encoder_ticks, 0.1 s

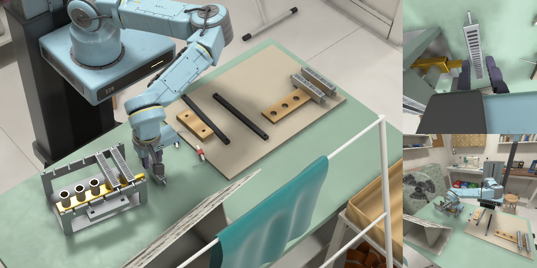R joints -23 75 -89 100 43 104 79, 548 -184 46, 0 0 -100, 13 99 0, 27. Torso joints 518. Camera 1408 -803 1369, -48 45 -75, 66 75 3
1781,2904,1041,3191,2538,3230,2942,27,518

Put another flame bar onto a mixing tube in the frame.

1779,2910,1043,3196,2546,3227,2940,27,518
